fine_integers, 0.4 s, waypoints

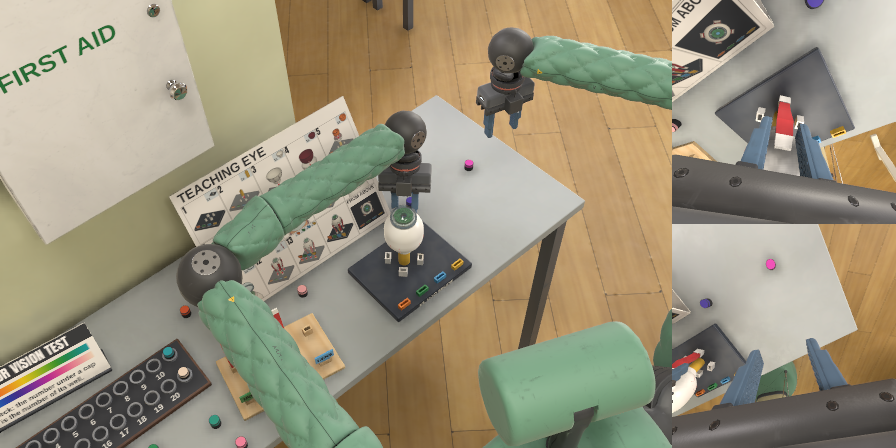R 765 -325 241, 0 0 -100, -1 -100 0, 51. L 725 -72 123, -20 11 -97, -49 -87 1, 29. Base. Camera -231 373 1418, 60 -18 -78, -38 -92 -8
76486,-32545,24091,31415,-86,-68,5108,72546,-7244,12308,-29691,7782,3463,2907,0,0,0

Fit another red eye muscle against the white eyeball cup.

76496,-32587,24066,31411,-85,-66,5108,76109,-6012,15136,-29921,7329,3439,3507,1,-3,3
